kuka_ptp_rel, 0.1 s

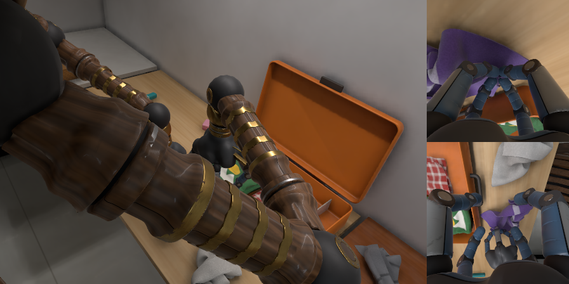R joints 46 54 -99 118 54 -99 -62, 524 -87 208, 0 0 -100, -70 72 0, 89, tips 0 -54 179, 54 0 179, 0 54 179, -54 0 179. L joints 53 56 -123 107 39 -67 -9, 528 122 31, 15 -10 -98, -15 98 -12, 10, tips 0 15 174, 12 3 173, 1 -14 174, -14 1 174. Torso joints 499. Base. Camera 69 -548 850, 54 58 -61, 77 -63 8

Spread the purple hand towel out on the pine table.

R: GRIP(89.5)
L: PTP_REL {A1 0.15, A2 0.44, A3 0.21, A4 1.02, A5 0.25, A6 -0.64, A7 0.32}
L: GRIP(0.0)
